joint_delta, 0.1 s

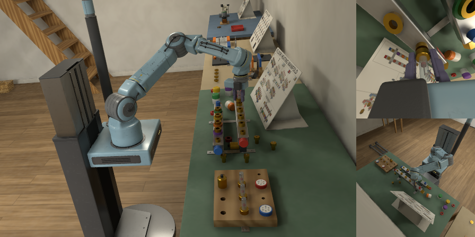R joints -50 60 -77 90 31 94 59, 601 100 960, 0 0 -100, -86 51 0, 26. Torso joints 488. Base. Camera 538 -1336 1591, -15 89 -44, 99 11 -11

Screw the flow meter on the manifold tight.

R500501500499501500501515
